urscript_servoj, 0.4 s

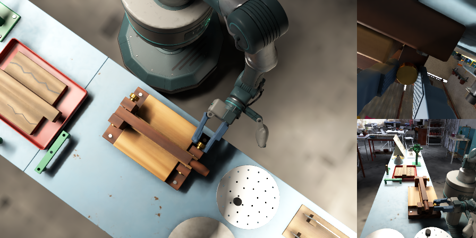R joints 10 48 125 -110 88 166, 483 -317 79, 17 -99 1, 98 17 -14, 28. Torso joints 79. Base. Camera 437 -390 1314, -6 6 -100, 71 71 0
servoj([0.1737, 0.8422, 2.1764, -1.9142, 1.5369, 2.8918])
rq_move(175)
set_torso([0.079])
set_base([0.000, 0.000, 0.0000])

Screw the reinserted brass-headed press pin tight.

servoj([0.1716, 0.8423, 2.1738, -1.9112, 1.5340, 2.9063])
rq_move(126)
set_base([0.000, 0.000, -0.0003])
